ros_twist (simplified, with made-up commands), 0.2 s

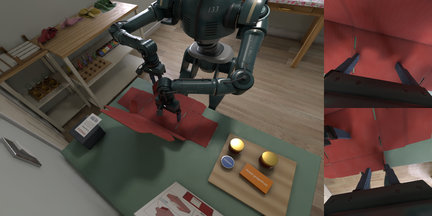R 388 -107 86, 1 4 -100, 0 -100 -4, 40. L 499 32 15, 0 0 -100, -1 -100 0, 103. Base. Camera 856 338 704, -43 -42 -80, -55 82 -14

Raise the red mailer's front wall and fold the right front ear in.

right_twist: {linear: {x: -0.036, y: -0.048, z: -0.063}, angular: {x: 0.12, y: 0.00, z: 0.00}}
right_gripper: {position: 0.026}
left_twist: {linear: {x: 0.000, y: 0.000, z: 0.000}, angular: {x: 0.00, y: 0.00, z: 0.00}}
left_gripper: {position: 0.103}
cmd_vel: {linear: {x: 0.000, y: 0.000}, angular: {z: 0.00}}
